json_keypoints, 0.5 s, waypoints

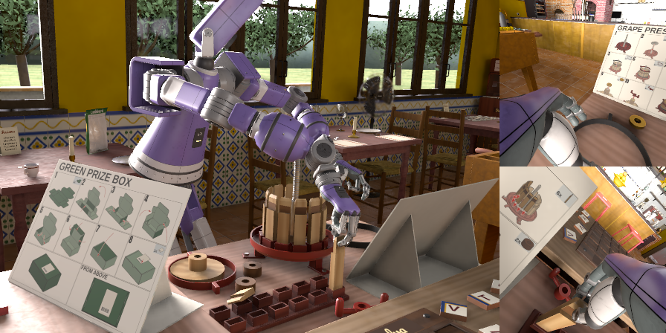R 698 -212 164, -5 -13 -99, 95 -33 0, 7, tips 15 35 125, 24 56 126, 6 57 125, -10 40 66. L 502 298 133, 29 -50 -82, -87 -50 0, 68, tips 15 -5 125, 24 -88 125, 6 -88 125, -10 -41 65. Base. Camera 1192 -1328 616, -56 80 -22, 82 58 3
{"right": {"points": [704.0, -195.7, 282.9, 685.8, -207.4, 164.2, 710.9, -216.0, 164.1], "thumb": [14.7, 34.5, 124.9], "index": [24.1, 55.6, 125.8], "middle": [5.9, 56.5, 125.4], "ring": [-9.6, 39.6, 66.2]}, "left": {"points": [467.9, 358.3, 231.5, 464.1, 276.3, 133.5, 540.6, 320.4, 133.4], "thumb": [14.7, -5.0, 124.6], "index": [24.0, -88.3, 125.5], "middle": [6.0, -88.3, 125.3], "ring": [-10.0, -40.7, 65.4]}, "base": [0.0, 0.0, 0.000]}

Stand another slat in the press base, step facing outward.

{"right": {"points": [703.9, -195.6, 282.7, 688.8, -208.4, 163.9, 707.7, -214.9, 163.9], "thumb": [21.0, 77.3, 101.3], "index": [19.1, 33.6, 115.3], "middle": [4.3, 37.5, 113.8], "ring": [-9.6, 39.6, 63.2]}, "left": {"points": [468.0, 358.2, 231.4, 464.1, 276.1, 133.4, 540.7, 320.3, 133.3], "thumb": [14.8, -4.6, 124.6], "index": [24.0, -88.4, 125.5], "middle": [6.0, -88.8, 125.3], "ring": [-10.0, -40.8, 65.1]}}
